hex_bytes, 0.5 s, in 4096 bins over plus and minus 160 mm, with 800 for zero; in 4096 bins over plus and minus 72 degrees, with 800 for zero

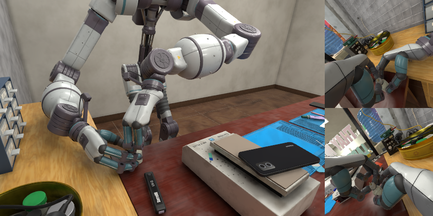R -77 340 458, 90 41 15, 16 0 -99, 26, tips 21 33 153, 34 79 154, 9 80 154. L -63 316 455, 1 100 -5, 25 5 97, 4, tips 24 -38 132, 28 -70 135, 9 -54 86. Camera 365, 1 38 92, 100 -2 0

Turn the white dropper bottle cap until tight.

8067F680C801800800E928008008008008008008008008008007E97F87FE82FBAAFFF8008008008008008008007FC7B6
